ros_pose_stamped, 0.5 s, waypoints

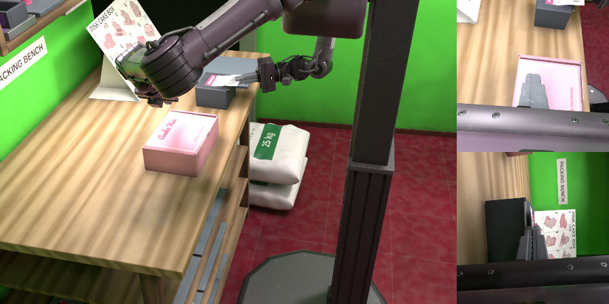R 332 -328 917, 91 41 -10, 10 3 99, 0. L 463 -17 995, 1 -70 -71, -100 -2 0, 0. Base. Camera -35 1183 1710, 21 -79 -57, -97 -25 -2
right_pose: {position: {x: 0.3315, y: -0.3282, z: 0.9166}, orientation: {x: 0.407, y: 0.619, z: 0.567, w: 0.360}}
right_gripper: {position: 0.0002}
left_pose: {position: {x: 0.4631, y: -0.0166, z: 0.9946}, orientation: {x: 0.659, y: -0.649, z: 0.270, w: 0.268}}
left_gripper: {position: 0.0000}
base: {forward: 0.0000, left: 0.0000, turn_left: 0.000}

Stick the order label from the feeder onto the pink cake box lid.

right_pose: {position: {x: 0.3104, y: -0.3161, z: 0.9756}, orientation: {x: 0.405, y: 0.623, z: 0.565, w: 0.360}}
left_pose: {position: {x: 0.4630, y: -0.0164, z: 0.9947}, orientation: {x: 0.659, y: -0.649, z: 0.270, w: 0.268}}
base: {forward: 0.0001, left: 0.0000, turn_left: 0.000}
